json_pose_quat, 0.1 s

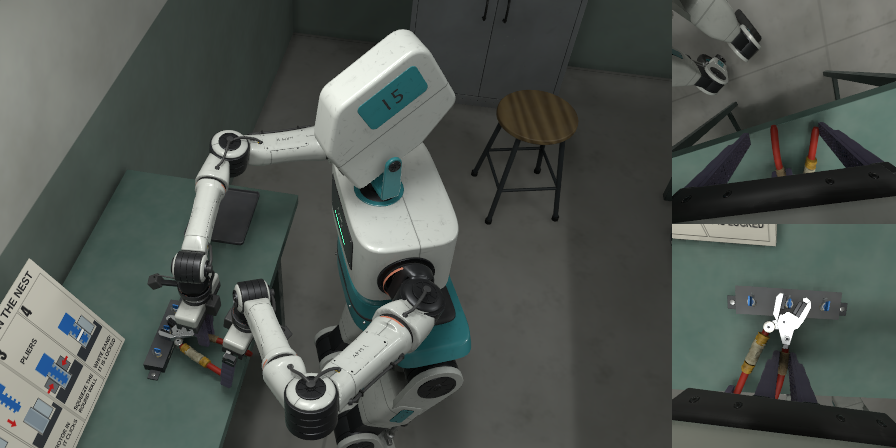R 465 59 39, 0 -2 -100, -46 -89 1, 17. L 396 122 32, 16 -10 -98, 54 84 0, 125. Base. Camera 372 962 1403, -14 -65 -75, -98 20 2
{"right": {"position": [0.465, 0.059, 0.039], "rotation": [0.008, 0.972, -0.236, 0.002], "gripper": 0.017}, "left": {"position": [0.396, 0.122, 0.032], "rotation": [0.092, 0.278, 0.956, -0.025], "gripper": 0.125}, "base": [0.000, 0.000, 0.000]}

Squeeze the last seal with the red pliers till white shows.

{"right": {"position": [0.465, 0.060, 0.040], "rotation": [0.006, 0.971, -0.237, 0.002], "gripper": 0.000}, "left": {"position": [0.396, 0.123, 0.032], "rotation": [0.092, 0.278, 0.956, -0.026], "gripper": 0.092}}
